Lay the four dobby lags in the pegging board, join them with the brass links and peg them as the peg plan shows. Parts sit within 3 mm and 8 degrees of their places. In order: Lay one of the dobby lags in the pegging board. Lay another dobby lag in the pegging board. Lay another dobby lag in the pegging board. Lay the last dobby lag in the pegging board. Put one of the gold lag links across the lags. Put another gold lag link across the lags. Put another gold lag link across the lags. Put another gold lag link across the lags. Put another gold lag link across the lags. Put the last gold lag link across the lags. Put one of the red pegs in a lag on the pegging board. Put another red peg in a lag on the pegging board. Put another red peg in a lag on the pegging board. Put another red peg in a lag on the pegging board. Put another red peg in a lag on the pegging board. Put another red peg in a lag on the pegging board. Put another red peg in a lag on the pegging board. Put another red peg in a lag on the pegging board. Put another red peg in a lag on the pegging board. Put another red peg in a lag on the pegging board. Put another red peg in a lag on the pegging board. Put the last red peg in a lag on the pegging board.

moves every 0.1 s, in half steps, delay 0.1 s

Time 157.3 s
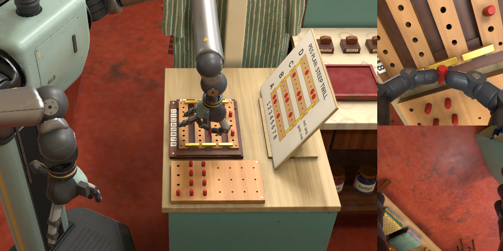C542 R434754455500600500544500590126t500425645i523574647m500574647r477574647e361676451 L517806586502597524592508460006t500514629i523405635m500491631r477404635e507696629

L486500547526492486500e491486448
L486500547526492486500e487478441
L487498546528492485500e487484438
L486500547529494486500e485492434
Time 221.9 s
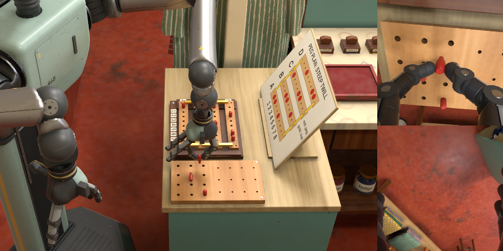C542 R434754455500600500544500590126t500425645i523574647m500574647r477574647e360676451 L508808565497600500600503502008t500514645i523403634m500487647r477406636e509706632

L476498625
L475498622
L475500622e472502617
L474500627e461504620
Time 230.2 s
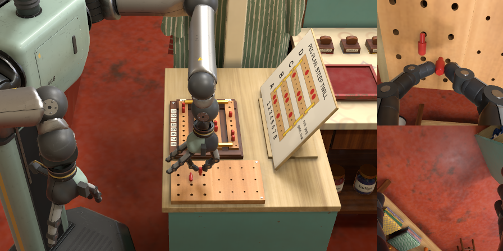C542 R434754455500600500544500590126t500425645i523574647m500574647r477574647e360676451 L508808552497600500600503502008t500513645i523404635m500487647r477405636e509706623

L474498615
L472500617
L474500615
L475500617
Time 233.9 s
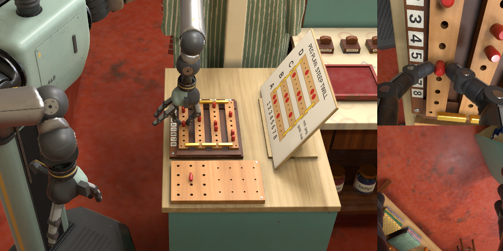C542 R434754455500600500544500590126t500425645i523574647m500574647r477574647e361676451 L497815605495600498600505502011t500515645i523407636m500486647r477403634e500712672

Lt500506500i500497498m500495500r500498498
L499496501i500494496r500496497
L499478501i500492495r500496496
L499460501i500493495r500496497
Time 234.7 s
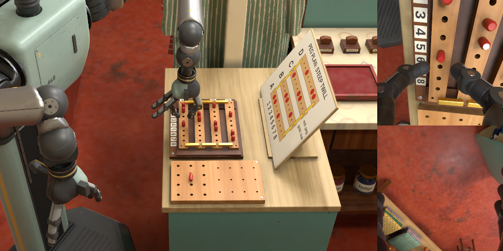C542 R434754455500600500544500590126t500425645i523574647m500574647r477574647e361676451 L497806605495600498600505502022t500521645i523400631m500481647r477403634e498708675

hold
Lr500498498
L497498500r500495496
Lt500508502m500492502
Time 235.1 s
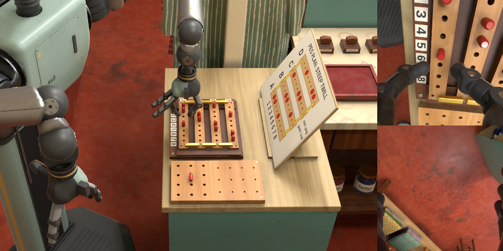C542 R434754455500600500544500590126t500425645i523574647m500574647r477574647e361676451 L497806605495600498600505502022t500521645i523400631m500481647r477404635e498708674

Lt500526505m500475504r500495496
Lt500541503m500457502r500496496
Lt500546499m500454498
Lt500534496m500466495r500498498
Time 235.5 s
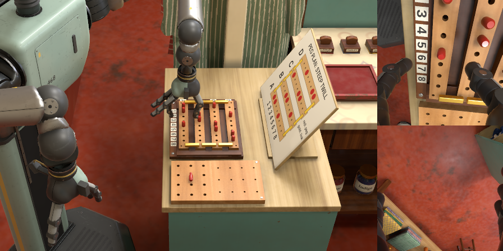C542 R434754455500600500544500590126t500425645i523574647m500574647r477574647e361676451 L497806605495600498600505502092t500553650i523399631m500443651r477400632e498708674

hold
Lt500512496r500497498
Lm500498499r500496496
L499500501500502500500t500502498i500498498m500501500r500497497
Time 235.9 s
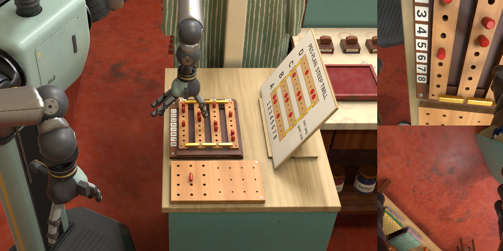C542 R434754455500600500544500590126t500425645i523574647m500574647r477574647e361676451 L497806605495600498600505502126t500574646i523399631m500426647r477399631e498708674

L498500496499508501500t500497499m500505500
L500498492497516500500t500492499m500509500e504492487
L501498487497522500500t500490500m500511500
L501498484496524502500t500489500m500511500
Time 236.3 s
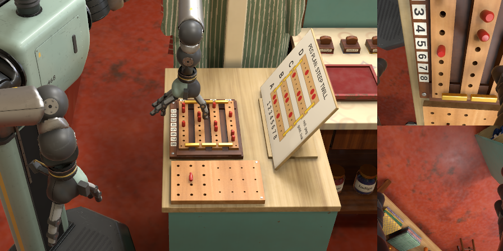C542 R434754455500600500544500590126t500425645i523574647m500574647r477574647e361676451 L497806603494600497599506491114t500567645i523400631m500435647r477398629e499707673

L499498483496526502500t500491500m500510500
L501498482496530502500t500493500m500511500
L501500482494532503500t500494500m500511500
L501500482494530503500t500494500m500511500
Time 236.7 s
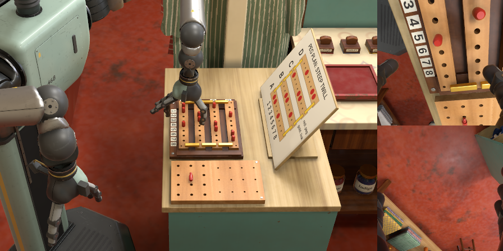C542 R434754455500600500544500590126t500425645i523574647m500574647r477574647e361676451 L497806599492600495595507469093t500558646i523400631m500448647r477397629e500707670

L501498482496530502500t500493499m500511495
L501498482496530502500t500492499m500512491
L501500482496530504500t500492499m500511487
L501500482496530504500t500492498m500510488e509492473
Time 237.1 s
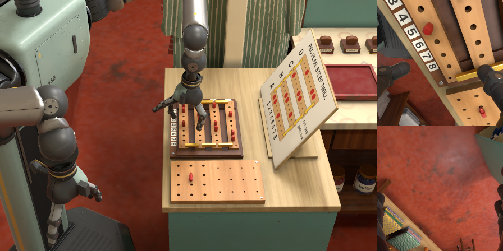C542 R434754455500600500544500590126t500425645i523574647m500574647r477574647e361676451 L498806594488599495585507448070t500551645i523400631m500463639r477397629e502706666

L501498482497530503500t500491495m500510492
L502498480497532503500t500491492m500510496
L499500480496532504500t500490489m500510499
L501498482496530504500t500490488m500506500
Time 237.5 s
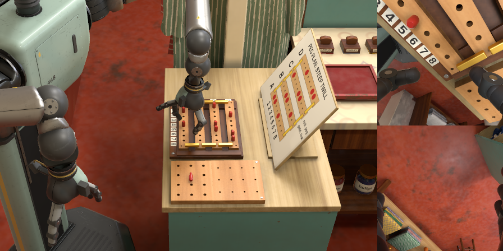C542 R434754455500600500544500590126t500425645i523574647m500574647r477574647e361676451 L498806590484599496570508429047t500539638i523400631m500475631r477397629e504705660

L501498482496530504500t500490491m500505500
L502498480497530503500t500492495m500504500
L501500482499530504500t500493498
L501500482499530504500t500494500
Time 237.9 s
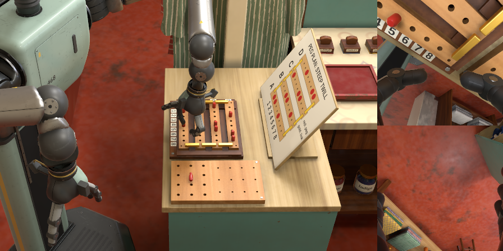C542 R434754455500600500544500590126t500425645i523574647m500574647r477574647e361676451 L499806585481598498551508414031t500529628i523400631m500480631r477397629e506704654

L501498482499530504500t500493501
L499498480499532504500
L499500480500532506500t500496500e506490453
L501500482500530506500t500500499i500498498m500502499r500501501e504490455
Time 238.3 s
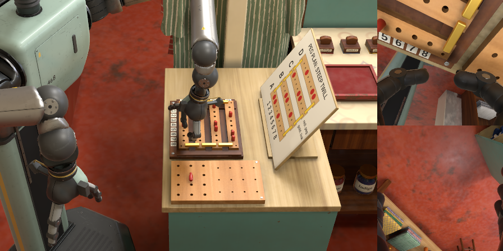C542 R434754455500600500544500590126t500425645i523574647m500574647r477574647e360676451 L499806581477597503529510405024t500523629i523400631m500481631r477397629e508703645

L502498480499530504500t500500499i500500499m500503499r500504504e503492456
L502498480499530504500t500498500i500497498m500500499r500499500
L501498482500530506500i500496496m500499500r500499499
L501498482500532506500t500498500i500496496
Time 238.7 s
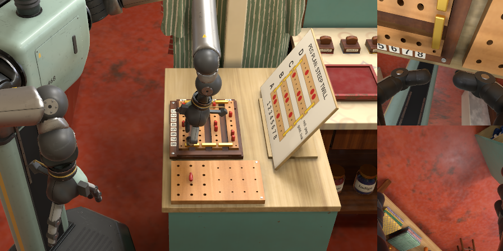C542 R434754455500600500544500590126t500425645i523574647m500574647r477574647e360676451 L500806576474596508505510401022t500522629i523401632m500482630r477398630e508701635

L501500482502532504500i500496496
L499500480502530504500i500498498r500497497
L501498479502530504500
L501498482502530504500
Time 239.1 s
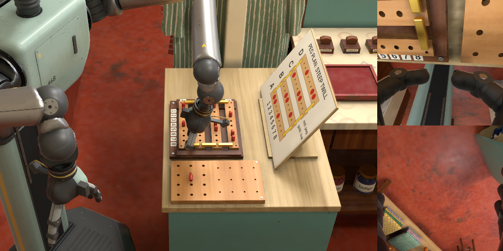C542 R434754455500600500544500590126t500425645i523574647m500574647r477574647e360676451 L500806571474595516481511402022t500521629i523401633m500481630r477400631e508700624

L501498482502530504500
L501498482502532504500i500498498r500497497
L501500482502532504500
L501500482502530504500
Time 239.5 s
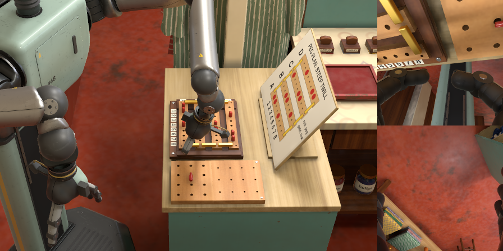C542 R434754455500600500544500590126t500425645i523574647m500574647r477574647e360676451 L501806567475594523458511410022t500521629i523403634m500481630r477399631e505699613

L499498480502530504500i500498498
L501498482503530503500
L501500482503532503500
L499500480503532503500
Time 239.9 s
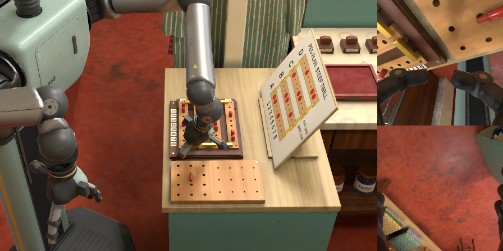C542 R434754455500600500544500590126t500425645i523574647m500574647r477574647e360676451 L501806562479593531438511423022t500521629i523405635m500481630r477400631e502698602

L499498480503530503500
L499498483503530503500
L499500483504532501500
L501498482504532501500
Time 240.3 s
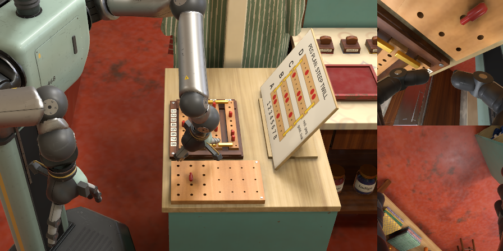C542 R434754455500600500544500590126t500425645i523574647m500574647r477574647e360676451 L501806558485591538421512440022t500521629i523405635m500481630r477400631e496697591

L501498482504530501500
L498498482504530501500
L499498483504530501500
L501498482504532501500
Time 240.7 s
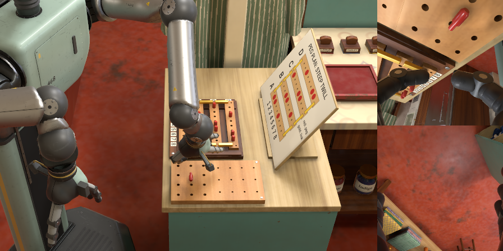C542 R434754455500600500544500590126t500425645i523574647m500574647r477574647e360676451 L502806553494590543409513461022t500521629i523405635m500481630r477400631e490697581

L499500483504532501500
L498500482504530501500
L499500483504528498500
L500500486504528498500
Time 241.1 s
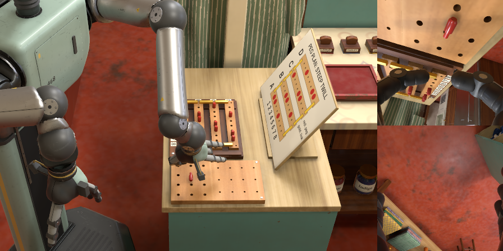C542 R434754455500600500544500590126t500425645i523574647m500574647r477574647e361676451 L502806549504588547402513483022t500521629i523405635m500481630r477400631e483697573

L500504489503524500500
L498512490503520500500
L498526496500514500500
L500538500500506500500
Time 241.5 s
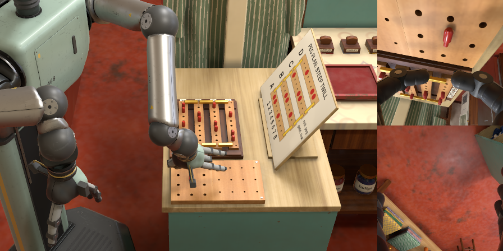C542 R434754455500600500544500590126t500425645i523574647m500574647r477574647e361676451 L502810546511587548401513499022t500521629i523405635m500481630r477400631e479699569

L500542503e503544491
L499534501e504538496
L499520504e501524496
hold
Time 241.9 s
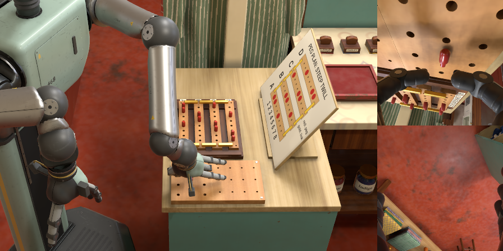C542 R434754455500600500544500590126t500425645i523574647m500574647r477574647e361676451 L503817546511587548401513500022t500521629i523405635m500481630r477400631e480706568

hold
hold
L499498501
hold
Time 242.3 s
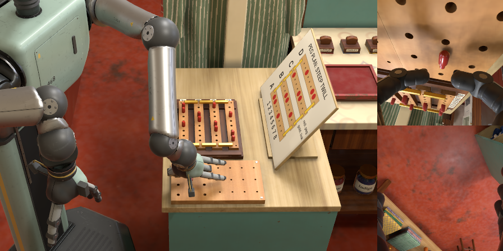C542 R434754455500600500544500590126t500425645i523574647m500574647r477574647e361676451 L502817546511587548401513499022t500521629i523405635m500481630r477400631e480706568

L500502503
L499506504
L499508504
L499508504499502499500
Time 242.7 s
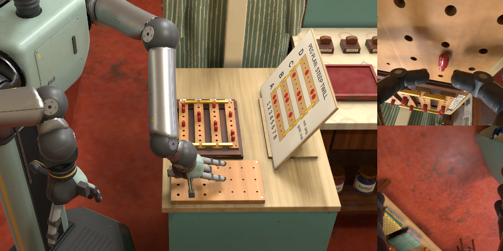C542 R434754455500600500544500590126t500425645i523574647m500574647r477574647e361676451 L502818546511587548401513499022t500521629i523405635m500481630r477400631e480707568

L499508504
L499510504
L500508503499500501500
L500506503
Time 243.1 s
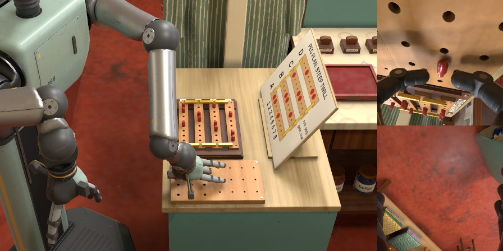C542 R434754455500600500544500590126t500425645i523574647m500574647r477574647e361676451 L503821546512587547401513500022t500521629i523405635m500481630r477400631e480708568

L500506503
L499506504
L497504503
L497504503
